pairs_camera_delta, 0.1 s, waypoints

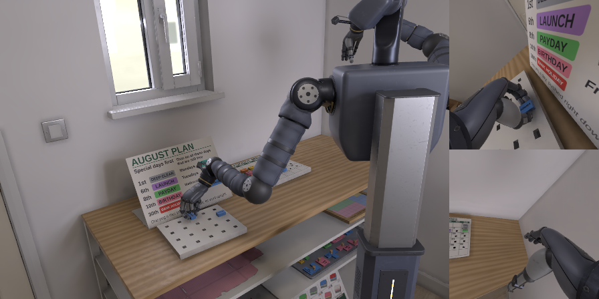R 560 -411 1530, 6 94 34, 6 -34 94, 96, tips 15 -12 123, 21 106 124, 4 106 125, -13 107 122, -28 104 102. L -136 263 1370, 0 95 31, 85 -16 50, 22, tips 15 -27 125, 24 -65 125, 6 -64 126, -10 -40 66, -21 -39 59. Base. Camera 745, -6 -94 -34

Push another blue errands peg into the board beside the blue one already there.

R: position x=+0 y=+0 z=+0 | L: position x=+1 y=+1 z=+0 rotation rx=+0.3 ry=+0.1 rz=-0.1 grip=-16 thumb thumb_x=+1 thumb_y=-14 thumb_z=-4 index index_x=-1 index_y=+6 index_z=-2 middle middle_x=+0 middle_y=+6 middle_z=-3 ring ring_x=+0 ring_y=+0 ring_z=-2 little little_x=+0 little_y=-1 little_z=-1 | base forward=+0 left=+0 turn_left=-0.1
